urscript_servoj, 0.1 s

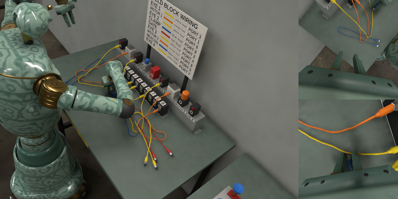R joints 78 34 -81 110 101 -94 23, 455 -77 869, 5 23 -97, 98 -20 0, 21. L joints 110 77 -73 118 150 -115 21, 412 311 1115, 16 -30 -94, -89 -45 -1, 32. Torso joints 287. Base. Camera -125 -1019 1937, 49 51 -71, 79 -60 12
servoj([1.3609, 0.5990, -1.4210, 1.9126, 1.7678, -1.6394, 0.4087]) # right
rq_move(206) # right
servoj([1.9214, 1.3462, -1.2702, 2.0680, 2.6145, -1.9990, 0.3684]) # left
rq_move(182) # left
set_torso([0.287])
set_base([0.000, 0.000, 0.0000])

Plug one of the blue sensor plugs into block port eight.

servoj([1.3444, 0.6468, -1.4187, 1.9459, 1.7597, -1.6278, 0.3896]) # right
rq_move(207) # right
servoj([1.9221, 1.3459, -1.2699, 2.0685, 2.6152, -1.9996, 0.3696]) # left
set_base([0.000, 0.000, 0.0005])
